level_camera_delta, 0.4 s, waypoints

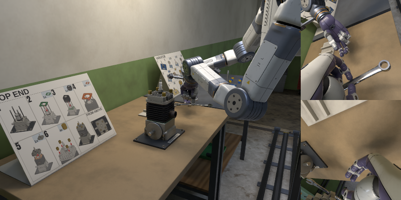R 198 367 1216, -1 -1 -100, 0 100 -1, 22, tips 15 28 125, 23 66 126, 7 65 125, -10 40 66, -22 39 59. L 195 365 1098, 0 100 -8, -4 -8 -100, 2, tips 17 -34 106, 19 -58 109, 6 -45 63, -10 -43 56, -22 -42 51. Base. Camera 469, 0 29 96, 100 0 0

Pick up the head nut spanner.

R501501500501500500499t500501500i500500500m500499500r500500500l500500500 L459507528501498501498t500493496i501508496m500500500r500501501l500500500 B500500500
